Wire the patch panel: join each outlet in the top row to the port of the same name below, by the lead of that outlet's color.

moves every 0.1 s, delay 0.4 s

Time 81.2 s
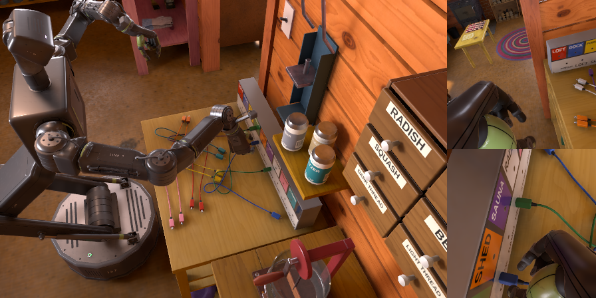C551 R530764471544569558516557420013t515528624i515566625m507544574r490540566l478540559e457714407 L432718546519593468414500449012t515473625i515435625m506456574r490460566l479461559e354705600

R476480487493485500500
R477482489493483500500
R477483490493483500500
R477483491493483499500
R477483490493483498500
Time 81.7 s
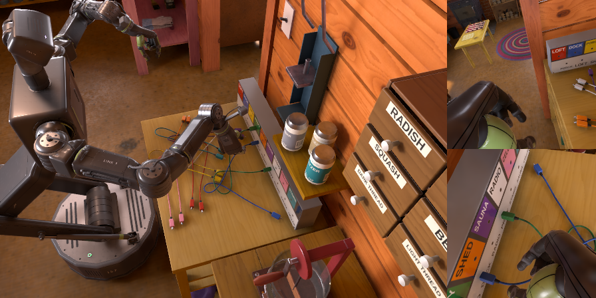C551 R520753463537572559526553419013t515528624i515566625m507544574r490540566l478540559e454709393 L432718546519593468414500449012t515473625i515435625m506456574r490460566l479461559e354705600

R477483490494483498500
R477483491494483498500
R477483491493483497500
R477483491493483496500
R476483491494483496500e488491482
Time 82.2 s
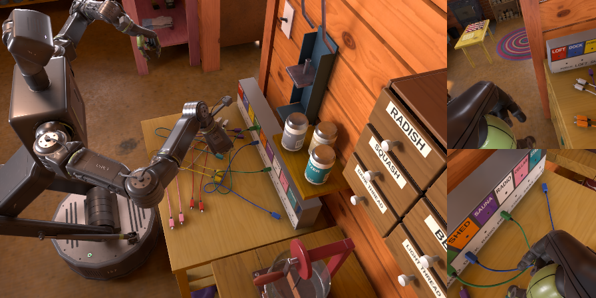C551 R507745457520579558553541426013t515528624i515566625m507544574r490540566l478540559e450704382 L432718546519593468414500449012t515473625i515435625m506456574r490460566l479461559e354705600

R476483491495483496500e487491482
R476483490495483496500
R476483490494483496500
R476482491494483495500
R475483491495483494500
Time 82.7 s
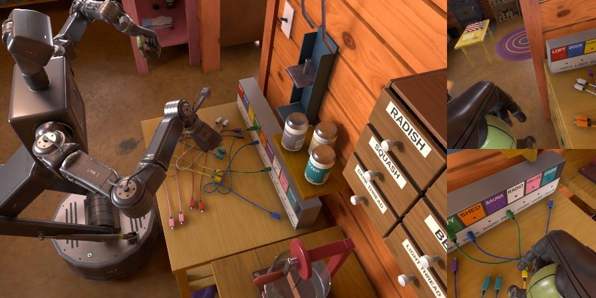C551 R494736453507585552576529442013t515528624i515566625m507544574r490540566l478540559e444700373 L432718546519593468414500449012t515473625i515435625m506456574r490460566l479461559e354705600

R475483491496483494500
R475483491496483494500
R475482490496483494500
R476483491497483494500
R479485492498485495500
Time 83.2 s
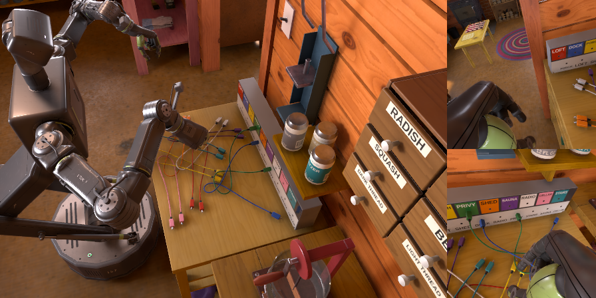C551 R482728448501589545592517465013t515528624i515566625m507544574r490540566l478540559e436697363 L432718546519593468414500449012t515473625i515435625m506456574r490460566l479461559e354705600

R482487493498488495500
R486490495499491496500
R490493497499493498500
R495496498500496499500
hold
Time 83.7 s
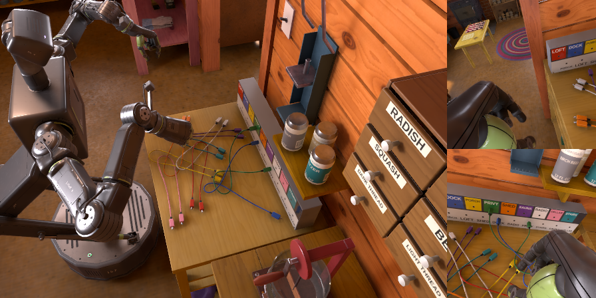C551 R468719442498592539600503497013t515528624i515566625m507544574r490540566l478540559e427698354 L432718545519593468414500449012t515473625i515435625m506456574r490460566l479461559e354705600

hold
hold
hold
hold
R500500501
hold
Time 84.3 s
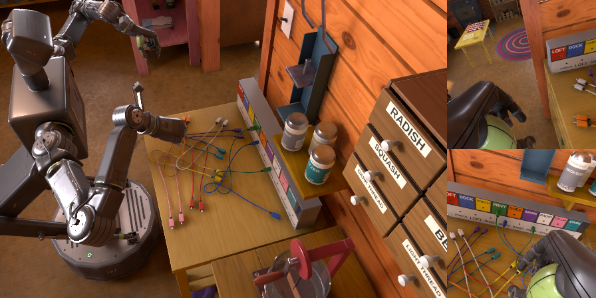C551 R464716441498593538600500505013t515528624i515566625m507544574r490540566l478540559e423698351 L432718545519593468414500449012t515473625i515435625m506456574r490460566l479461559e354705600

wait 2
B500498500
B500492500
B500483500
B500474500
B500466500
B500458500
